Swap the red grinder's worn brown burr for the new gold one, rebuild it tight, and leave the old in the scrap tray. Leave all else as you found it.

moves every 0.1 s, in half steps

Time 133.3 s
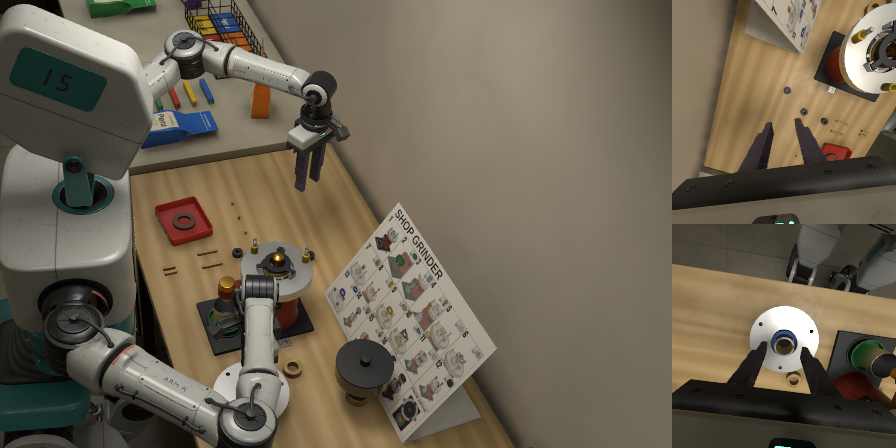C544 R501841484500600500462500592062e501767409 L522809600499600500438500422040e450743620

hold
hold
L499500503499500498500
hold
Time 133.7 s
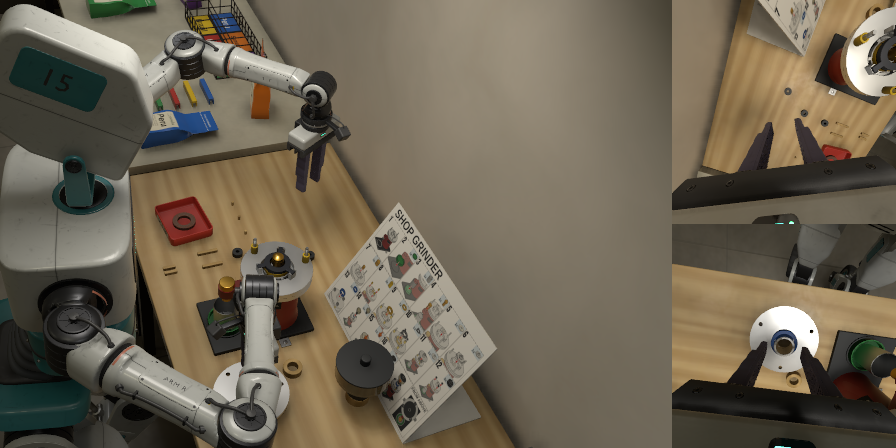C544 R501841484500600500462500592062e501767409 L523809600500600500438500421040e450743620

L500498500
hold
hold
hold
hold
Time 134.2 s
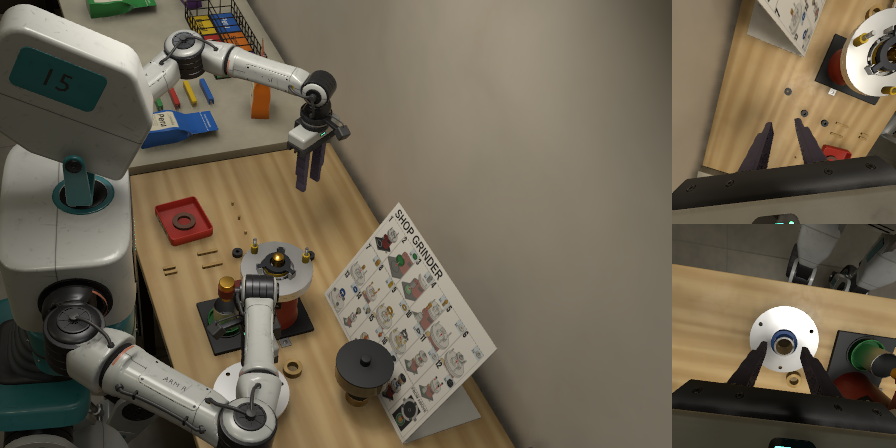C544 R501841484500600500462500592062e501767409 L523809600500600500438500421040e450743620

R500520500 L501500497
R500538500
R500540500 L500500500
R500532500
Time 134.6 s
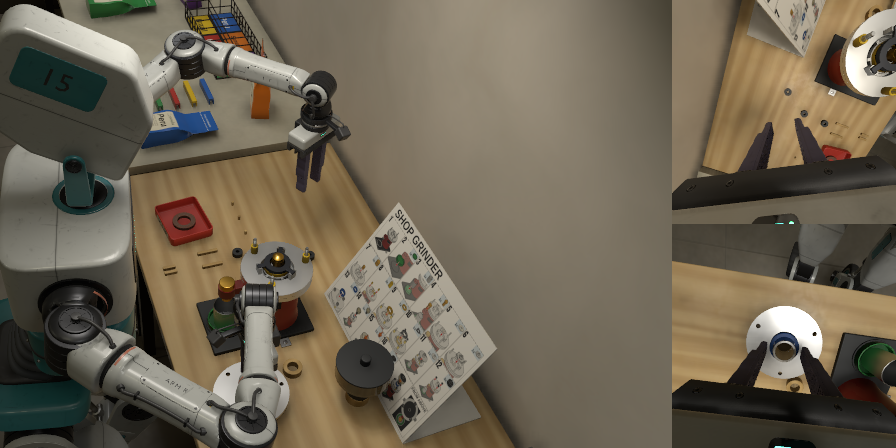C544 R501847484500600500462500592062e501770409 L523809599500600500438500421040e450743620

R501518502
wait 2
R499500498500500500460
R499500498500500500460
R500500500500500500460
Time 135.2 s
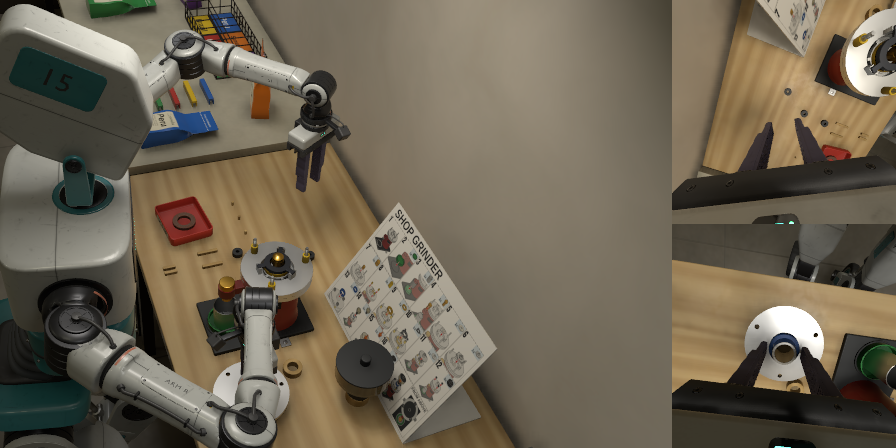C544 R501849484500600500462500592062e501771409 L523809599500600500438500421040e450743620

hold
R500500500500500500460
R500500500500500500490
R500496500500500500490
R500478500500500500490
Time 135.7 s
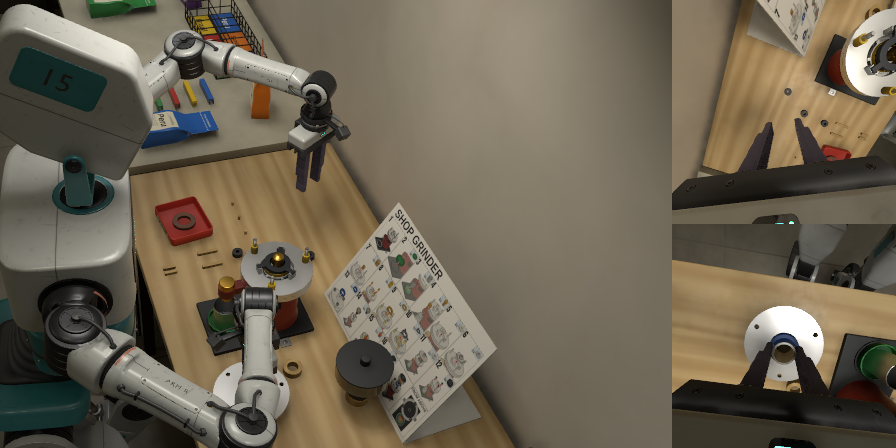C544 R501849484500600500462500592042e501771409 L523809599500600500438500421040e450743620

R501454502
R502426504
R500406504e504450498
R502398508e504446505 Le500500500
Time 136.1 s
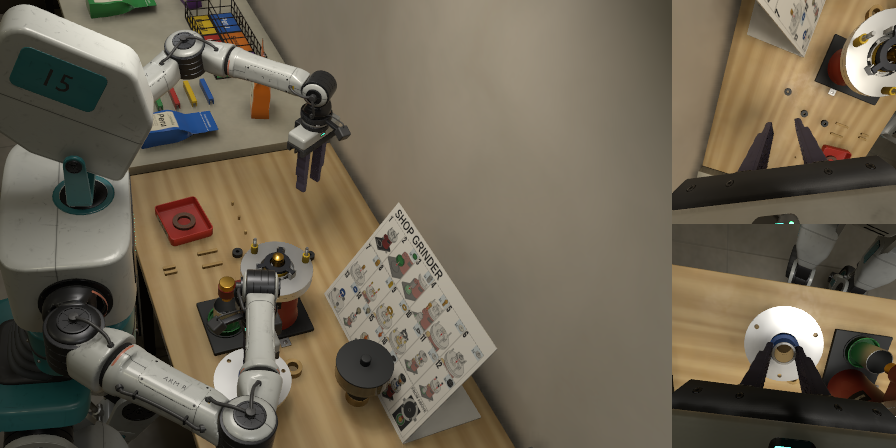C544 R501835484500600500462500592042e501764409 L523809599500600500438500421040e450743620

R502398513e504450509
R502398519e506450517
R503400525e508450530
R505404533e508452536
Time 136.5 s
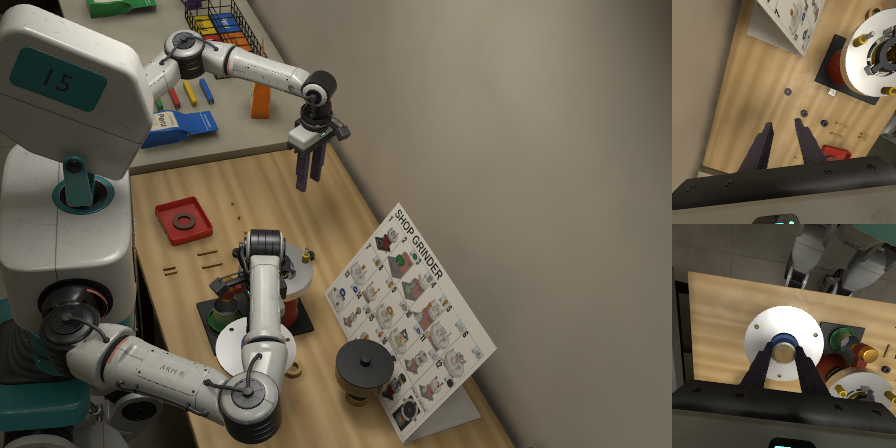C544 R502813488500600500462500592042e502753413 L523809599500600500438500421040e450743620

R506408544e509452547
R508418558e511454564
R508432572e511460577
R511452586e509468582
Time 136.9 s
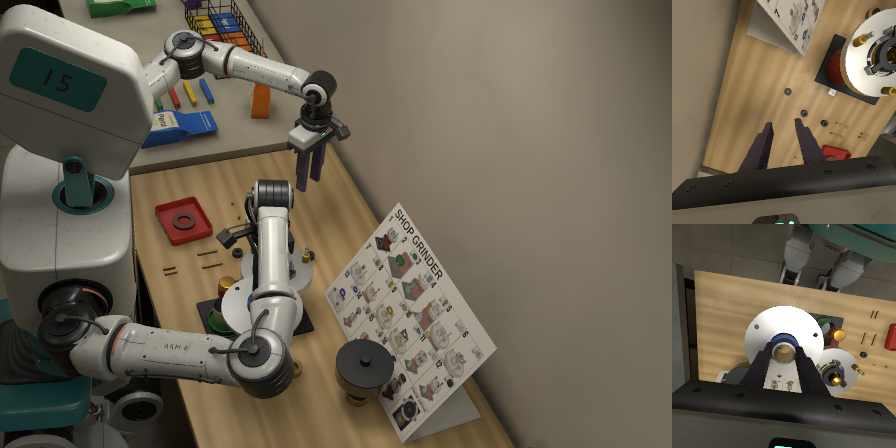C544 R503795500500600499462500592042e505743427 L523809599500600500438500421040e450743620

R514472593e506478590
R514488598e501486595
R513498600e497494595
R514504602e491498596
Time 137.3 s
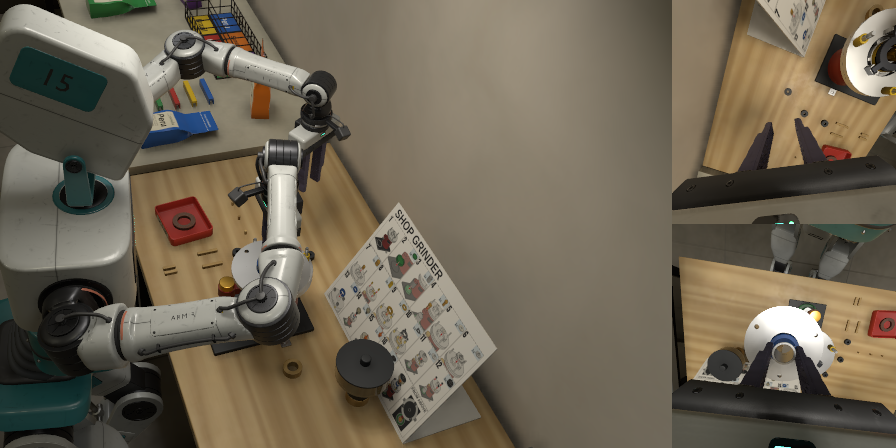C544 R506791522500600499462501592042e505740449 L523809599500600500438500421040e450743620

R514508598e484500592
R513510582e482502578
R510514562
R506516535
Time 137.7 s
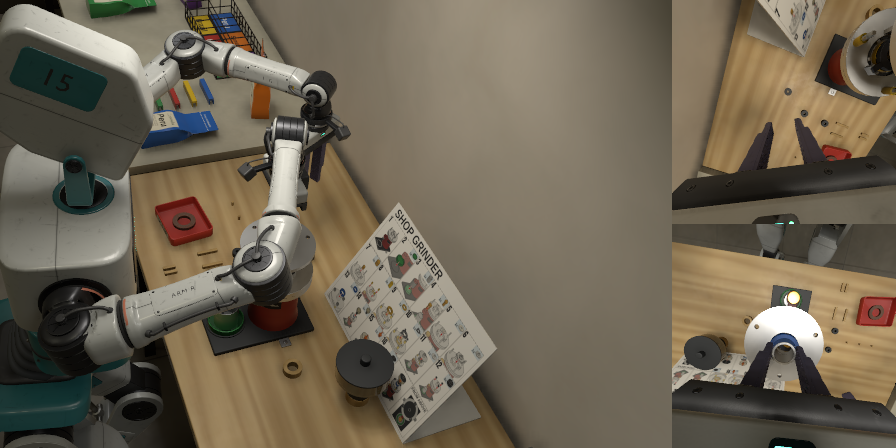C544 R508794540500600499462501592042e501740467 L523809600500600500438500421040e450743620

R504516513
R504510503
hold
hold
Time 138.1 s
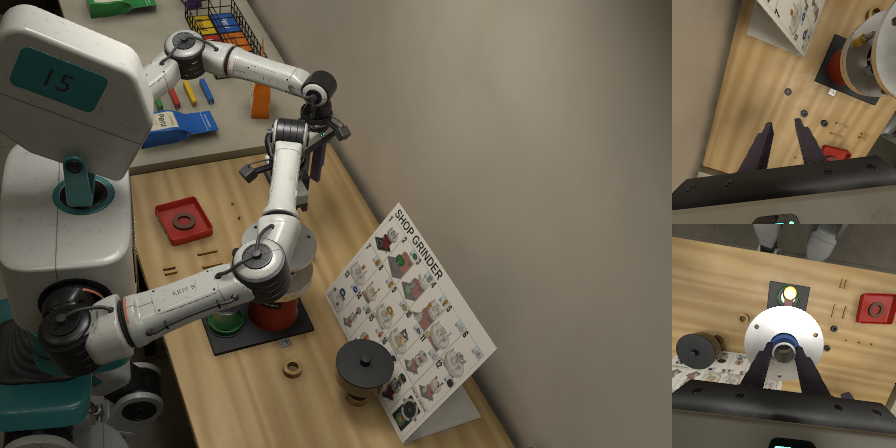C544 R509797542500600500462500592042e501742468 L523809599500600500438500421040e450743620

hold
hold
R500500500
R500504500
R499508498
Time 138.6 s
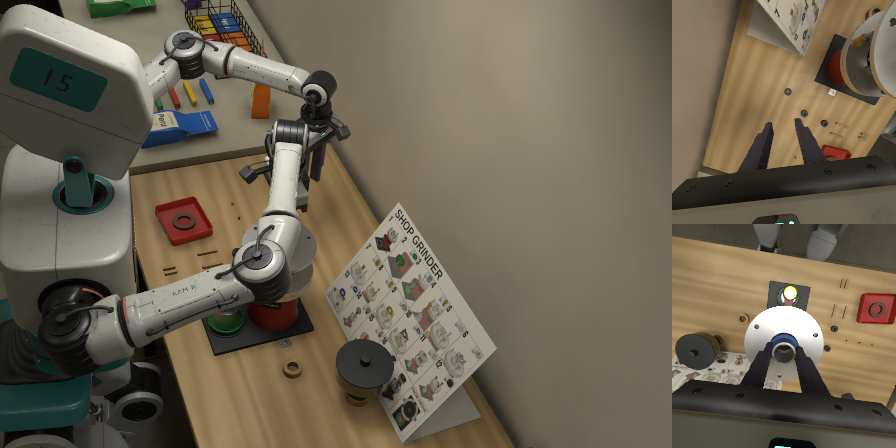C544 R509798542500600500462500592042e502742468 L523809599500600500438500421040e450743620

R499508498
R500508500
R500506500
R500506500
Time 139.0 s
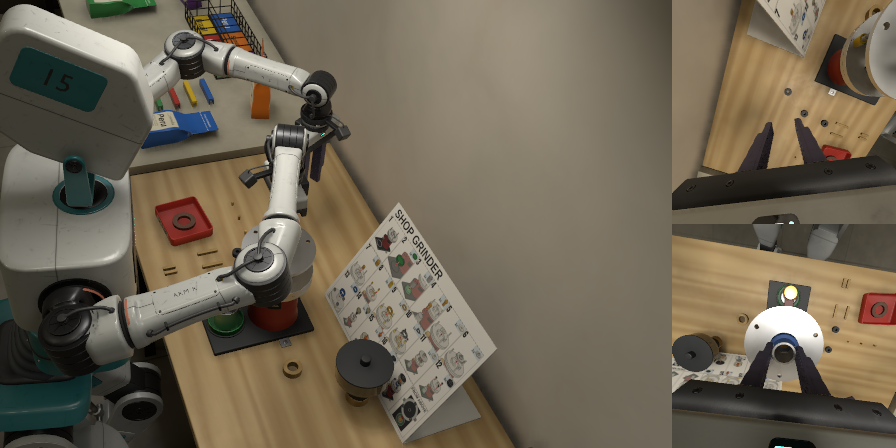C544 R509800542500600500462500592042e502743468 L523809599500600500438500421040e450743620

R500508500
R500508500
R500508500
R499508498
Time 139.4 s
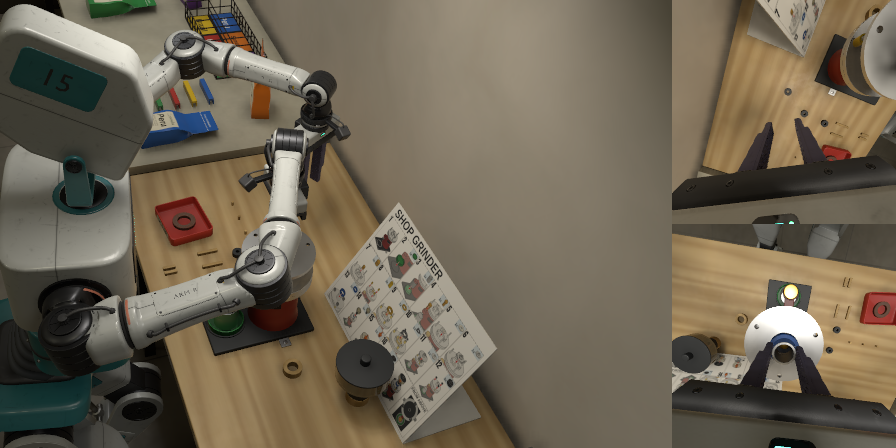C544 R509803542500600500462500592042e502744468 L523809599500600500438500421040e450743620

R499508498
R500508500
R500508500
R500506500
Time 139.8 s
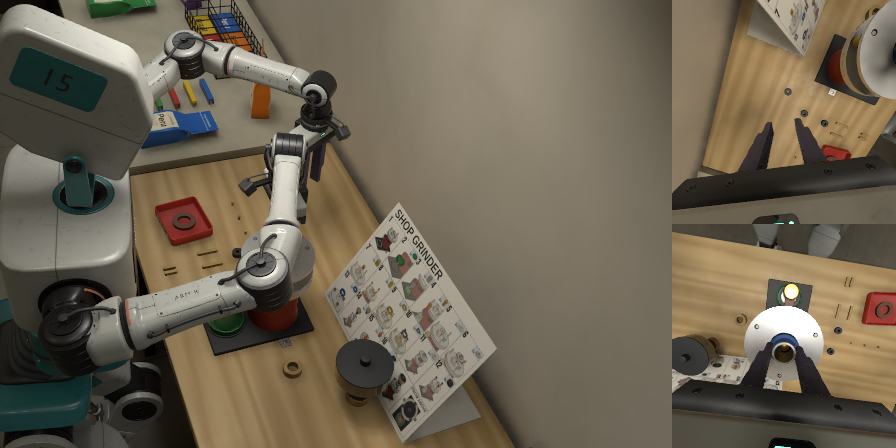C544 R509805542500600500462500592042e503746467 L523809599500600500438500421040e450743620

R500506500
R500508500
R500508500
R498508501
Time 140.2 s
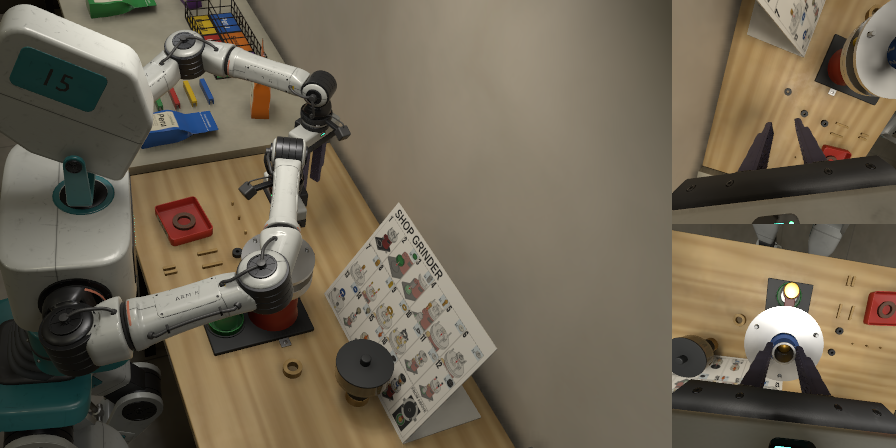C544 R509807542500600500462500592042e503747467 L523809599500600500438500421040e450743620

R497506499
hold
R500498500
hold
hold
R500502500500500500520
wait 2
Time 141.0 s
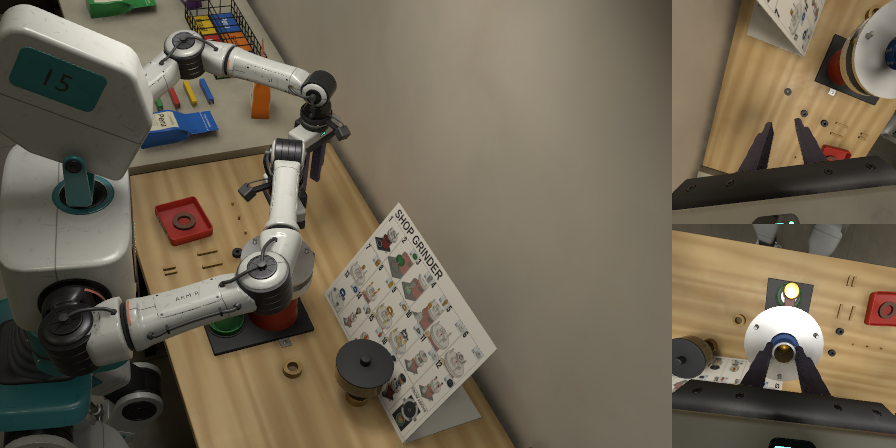C544 R509808542500600500462500592042e503748467 L523809599500600500438500421040e450743620

hold
hold
R500500500
R500492500 L501504497500498500500
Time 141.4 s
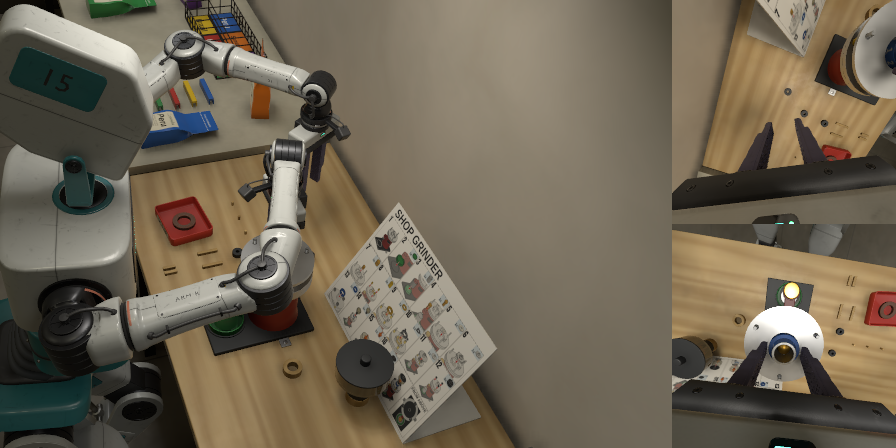C544 R509809542500600500462500592062e503748467 L523809599500600500439500421040e450743620

R500474500 L502516495500490500500
R500462496 L505534491500484500500
R500464487 L509550487500476500500
R500474469 L509562482500470500500e518516491
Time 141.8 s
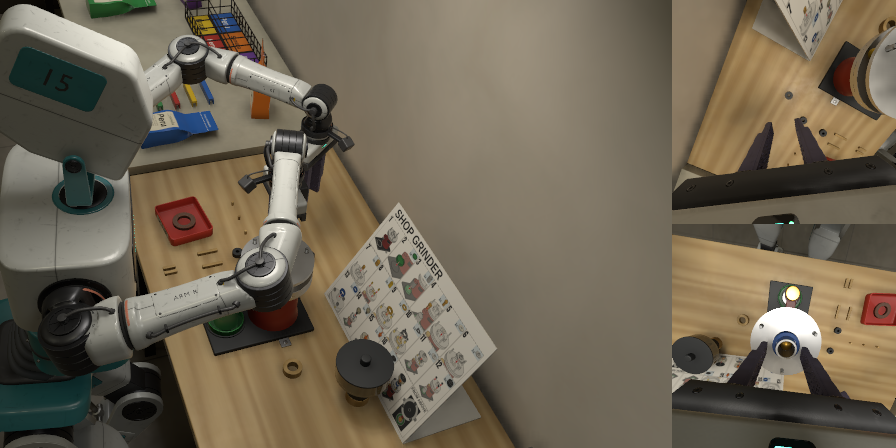C544 R509801540500600500462500592062e503744466 L524818597500600500451500413040e452745620

R498484441 L511566481500468500500e517514489
R496492418 L510566480500466500500
R494500405 L510566480500466500500
R495506398 L511568481500466500500
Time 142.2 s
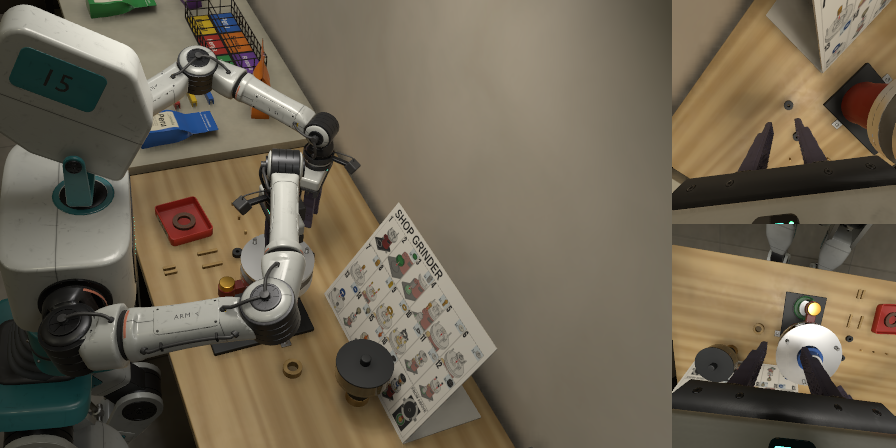C544 R508800521501600501462500592062e506744449 L526833593499600500475500403040e456750617

R495510398 L511566481499466498500
R495512398 L509564482499468498500
R495514398e488508401 L508562485502470499500
R495514398 L507554488502474499500
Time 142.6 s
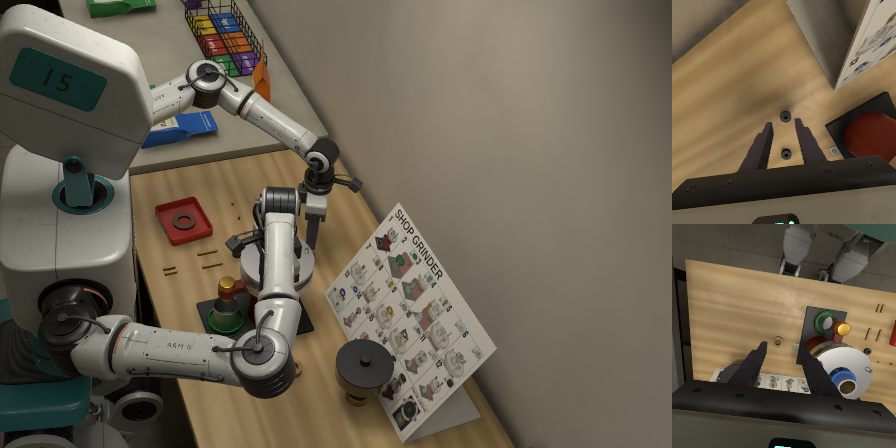C544 R507803499501600501462500592062e505746427 L528847589500600500499500400040e461756614

R495514398 L505538491499482498500
R494516401 L501524497499488498500
R495514407
R497512419 L500502500500500500500
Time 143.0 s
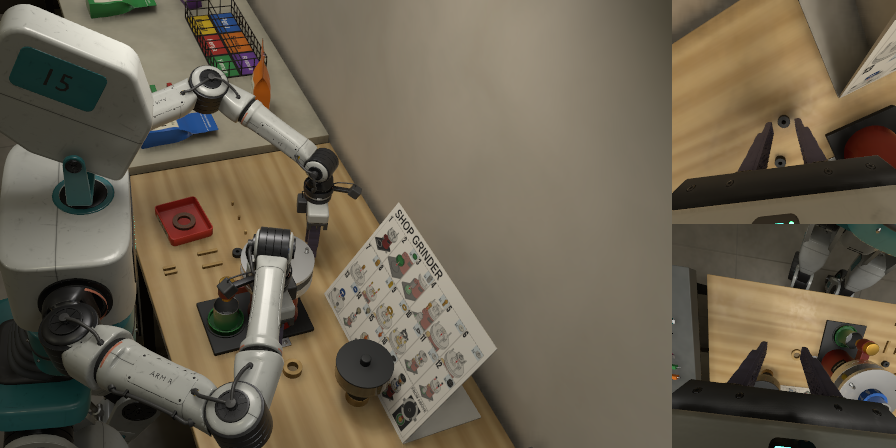C544 R506806477500600501462500592062e498751405 L529852588500600500507500400040e462759613

R496508442
R499506465
R499502485
hold
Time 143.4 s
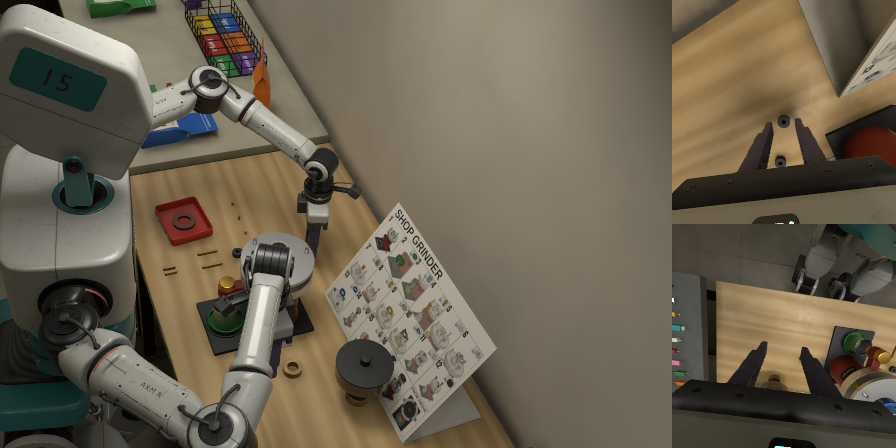C544 R505807471500600500462500592062e493753397 L529852588500600500507500400040e462759613

hold
hold
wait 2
L501500502
hold
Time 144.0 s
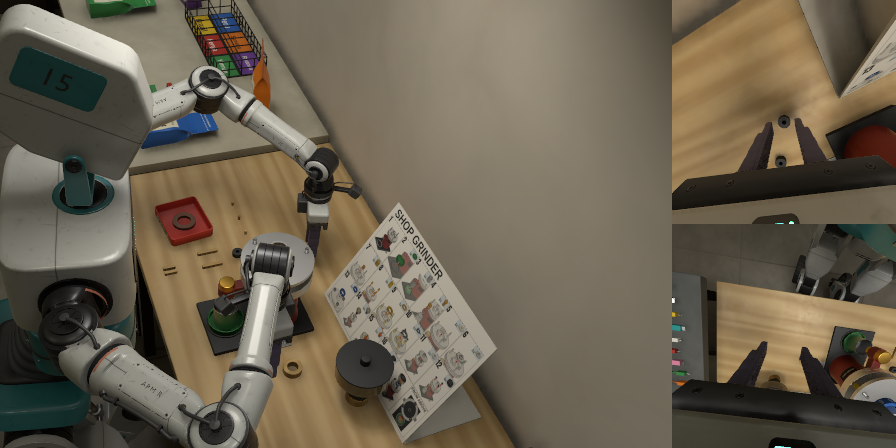C544 R505807471500600500462500592062e494752398 L529851588500600500507500400040e462759613

hold
R516506506504498494500 L500518500
R533510513506496486500 L498536501
R547516519510496480500e495502494 L500540500
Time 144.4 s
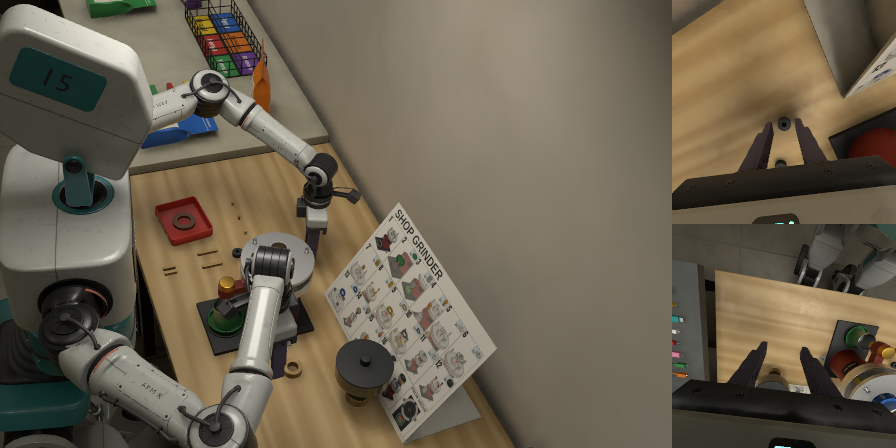C544 R510808473507600503460500592062e493753397 L529856589500600500507500400040e463761612

R561520524512494474500 L501532502500500500460
R568520525514492469500 L500518500
R569520529516492468500
R569520529516492468500
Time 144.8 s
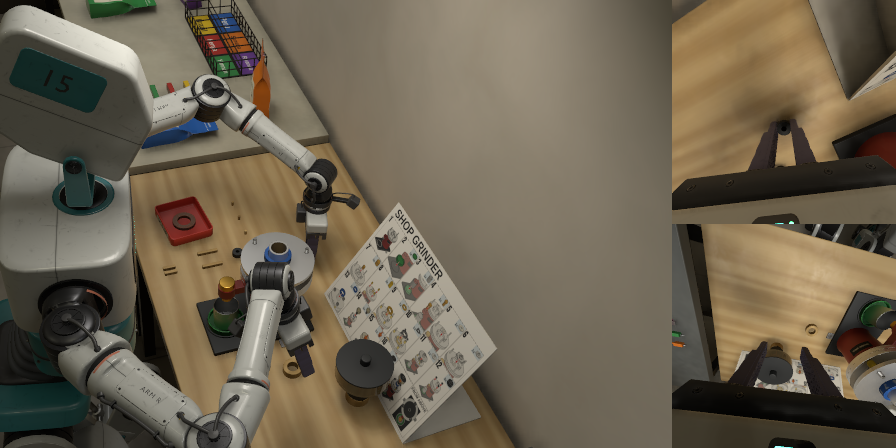C544 R525813478529595515455500589062e492756395 L529860589500600500507500400023e463764612

R569520529516492468540
R568518530518492469540
R568518530518492469540
R569518529518492469540
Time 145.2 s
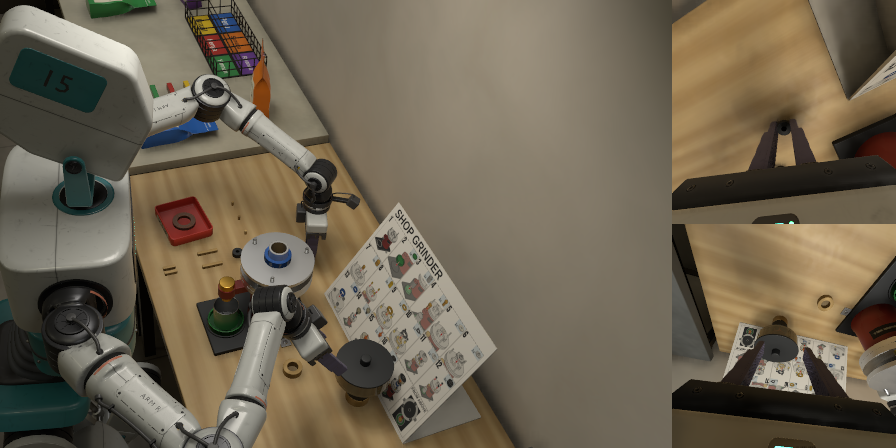C544 R540817485548583528449500586083e491762393 L529860589500600500507500400023e463764612

R568518530518492469540 L500498500
R567516528518494469534 L500480500500494500500
R567516528519494471500 L499456498500486500500
R564514527520492473500 L500430496500464500500
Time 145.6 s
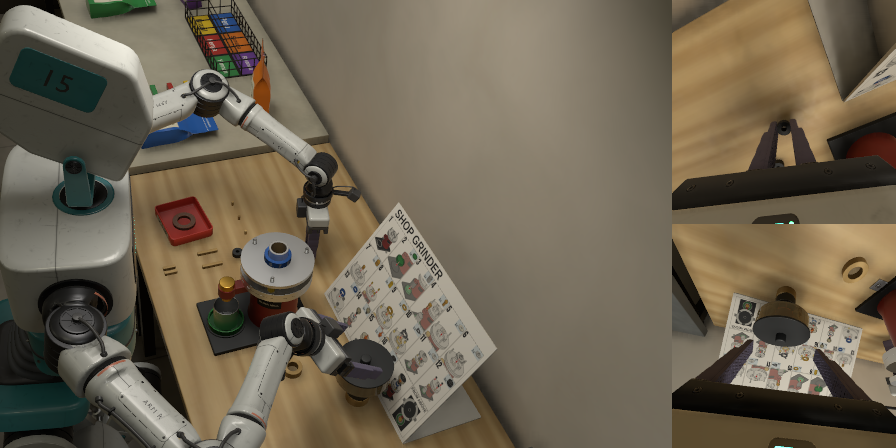C544 R553821491561568540445500584112e490770392 L529855588500600500512500401023e462761613

R556514524518492473500e496530502 L499414494500444500500e494448505
R542510518515496480500 L498404487501432502500
R528506511510498489500 L497402479499428503500
L496404469498428501500
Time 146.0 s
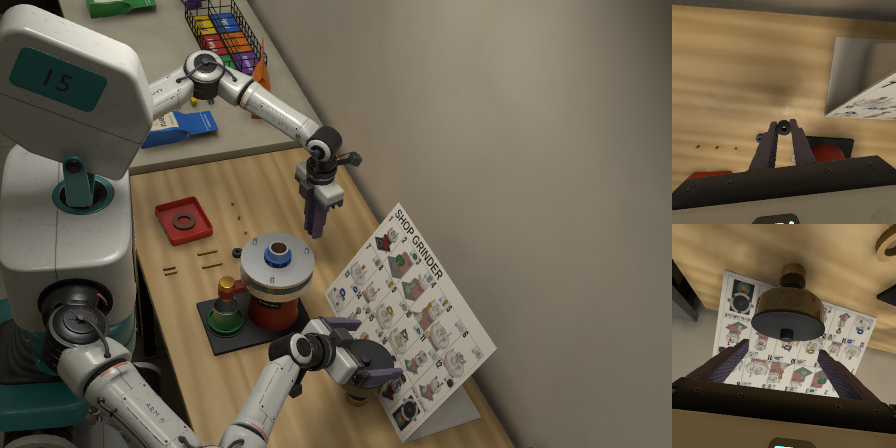C544 R563823495568554549442500581128e489775393 L528832585500600500563500422023e461750613

R504500503501500497500 L494408461500428500500
L493414450501428502500
R500500500 L492422437501428502500
L491432427500428500500
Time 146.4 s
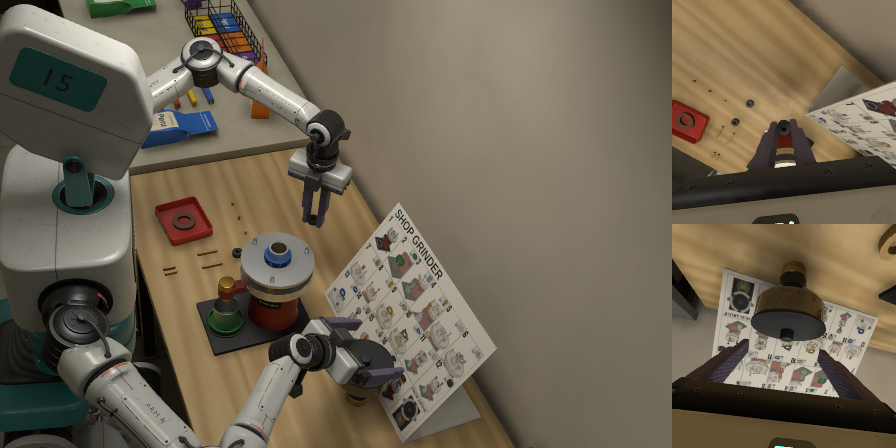C544 R563823495569553549442500581128e489775393 L527813573500600501594500466023e461739609

L490442420500428500500e511452459
L489454414498430501500
L489468414498432501500
L491484427500444500500
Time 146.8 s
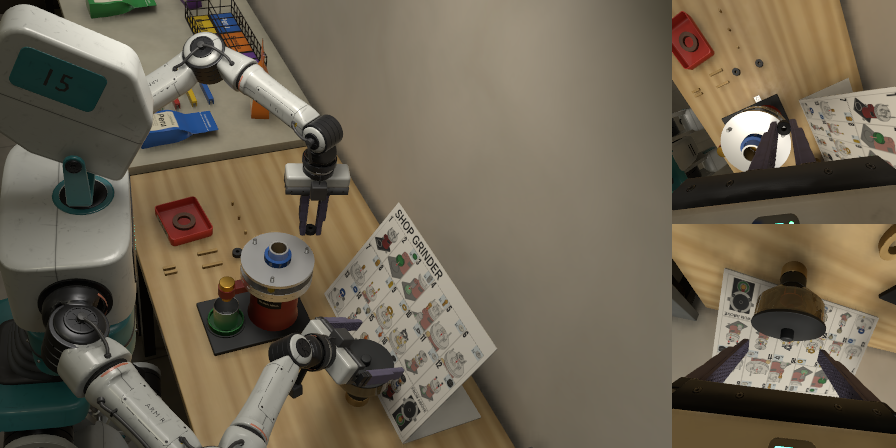C544 R563823495569553549442500581128e489775393 L524804554500600500598500518023e464730599

L494498445500458500500
L496512469498474501500
L498520487498486501500
L499514498
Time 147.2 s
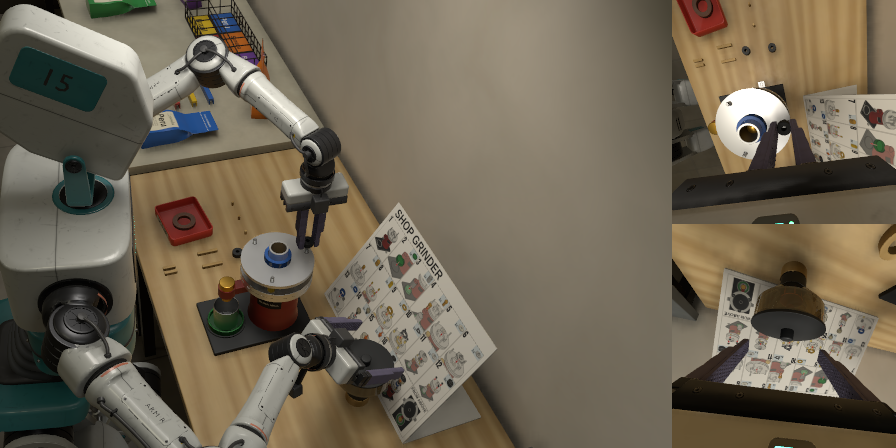C544 R563823495569553549442500581128e489775393 L524807548499600500594500535023e466729595

hold
hold
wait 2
L500504500
L500508500
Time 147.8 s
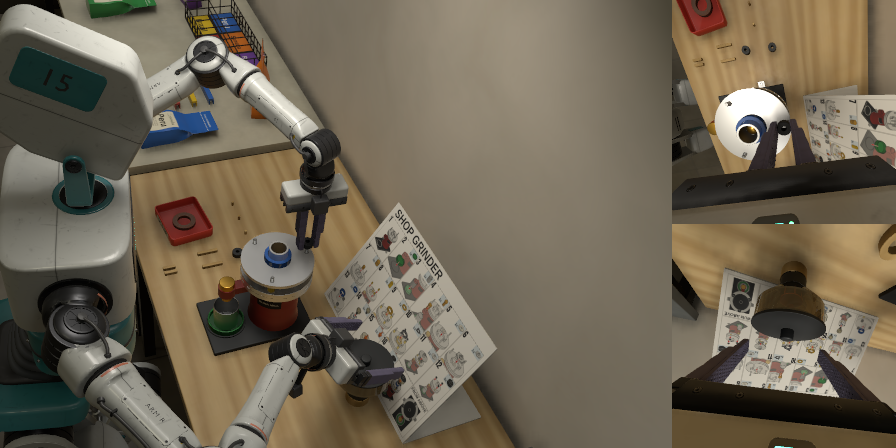C544 R563823495569553549442500581128e489775393 L524807548500600500594500534023e466729595

L501512502
L501512502
L501510502
L500512500
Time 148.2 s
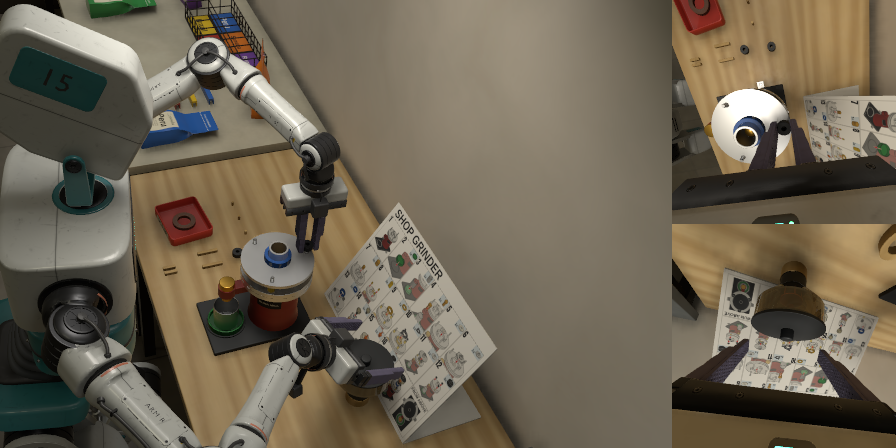C544 R563823495569553549442500581128e489775393 L524810548500600500594500534023e467730595

L500512500
L500510500
hold
hold
L500504500500548500500
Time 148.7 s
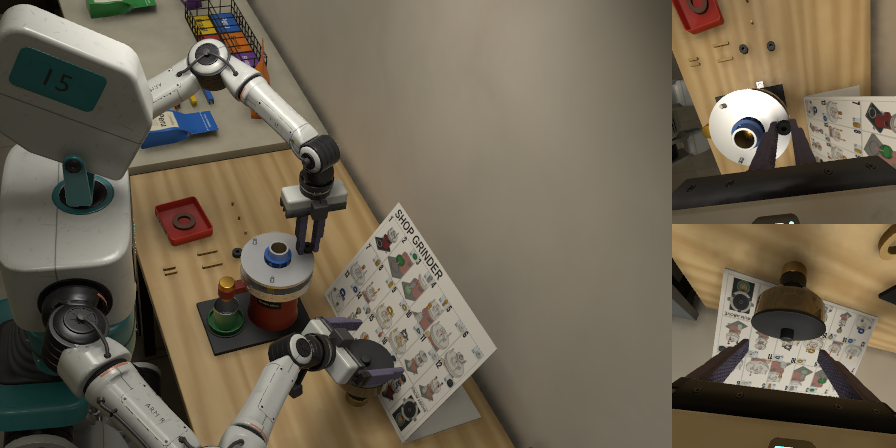C544 R563823495569553549442500581128e489775393 L524811548500600500594500535023e467731595

L500504500500598500500
L500504500500616500500
L500504500500618500500
L500504500500618500500
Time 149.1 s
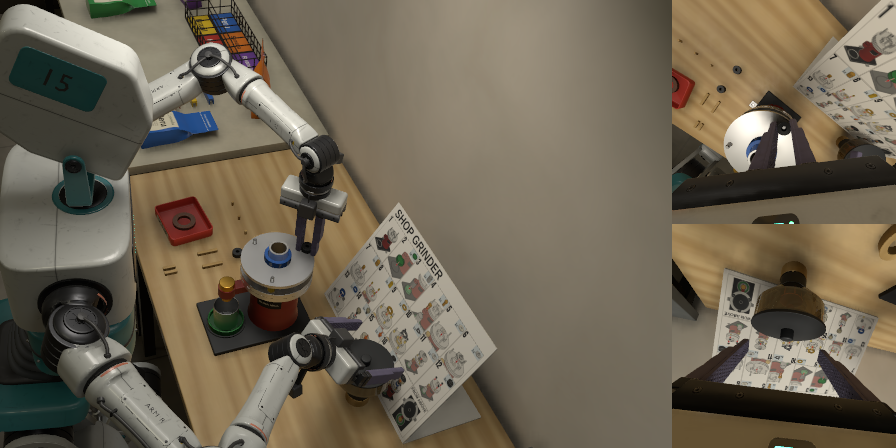C544 R563823495569553549442500581128e489775393 L524811548500600500590500456023e468735597

L500504500500618500500e503514505
L500504500500620500500
L500504500500620500500
L500504500501618502500
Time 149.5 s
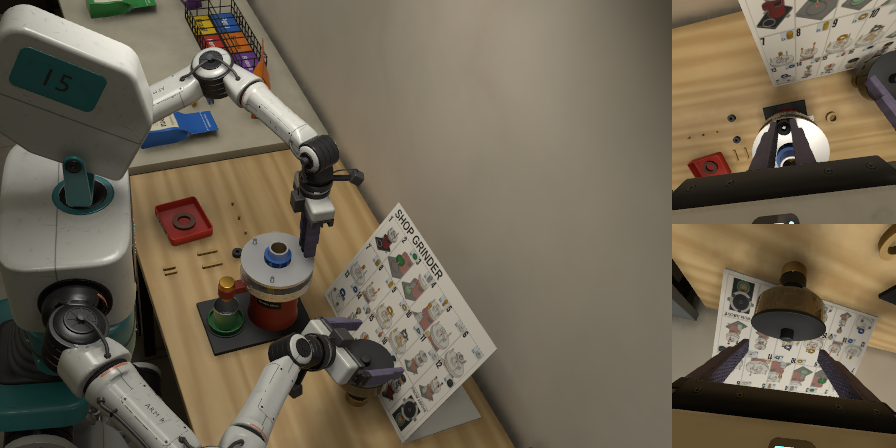C544 R563823495569553549442500581128e489775393 L524811548500600500522500402023e468738599

L500504500501618502500
L500504500500618500500
L500504500500618500500e503510501
L500504500500618500500
